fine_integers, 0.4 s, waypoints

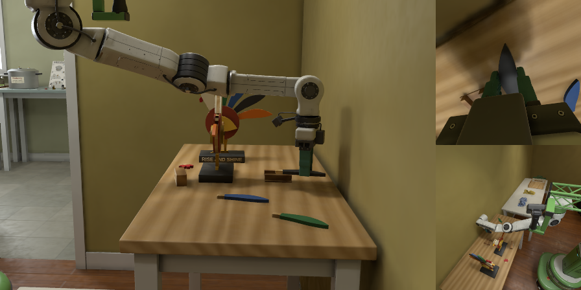R 980 88 856, 0 0 -100, -27 -96 0, 31. Base. Camera 815 -1208 1175, -6 98 -19, 100 6 0
98016,8774,85642,-31101,4283,7,3058,0,0,0

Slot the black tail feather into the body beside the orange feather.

98038,8782,87297,-31112,4269,33,0,0,-4,-1
